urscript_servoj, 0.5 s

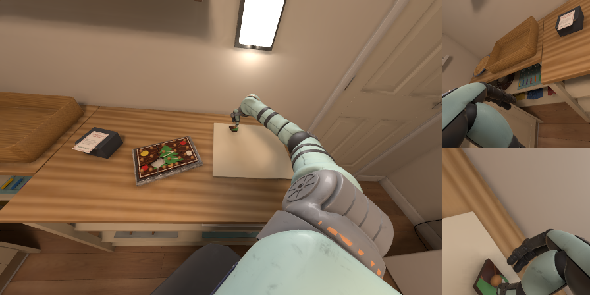R joints 28 64 -11 66 67 -64 43, 539 -604 60, 0 0 -100, 87 -49 0, 25, tips 12 20 105, 20 58 105, 6 57 105. L joints -51 93 72 125 111 -77 52, 375 416 303, 0 0 -100, -100 0 0, 81, tips 13 10 103, 18 -89 104, 3 -90 105. Torso joints 234. Base. Head -42 42. Camera 125 -57 577, 46 -50 -73, -67 -74 9
servoj([0.4886, 1.1252, -0.1869, 1.1559, 1.1709, -1.1242, 0.7490]) # right
rq_move(177) # right
set_thumb([0.012, 0.020, 0.105]) # right
set_index([0.020, 0.058, 0.105]) # right
set_middle([0.006, 0.057, 0.105]) # right
servoj([-0.8877, 1.6219, 1.2633, 2.1779, 1.9351, -1.3367, 0.9012]) # left
rq_move(0) # left
set_thumb([0.013, 0.010, 0.103]) # left
set_index([0.018, -0.089, 0.104]) # left
set_middle([0.003, -0.090, 0.105]) # left
set_torso([0.234])
set_base([0.000, 0.000, 0.0000])
set_head([-0.7373, 0.7266])

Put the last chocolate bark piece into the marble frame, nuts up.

servoj([0.4869, 1.1205, -0.1894, 1.1588, 1.1633, -1.1213, 0.7548]) # right
rq_move(178) # right
set_base([0.000, 0.000, 0.0005])
set_head([-0.7361, 0.7267])
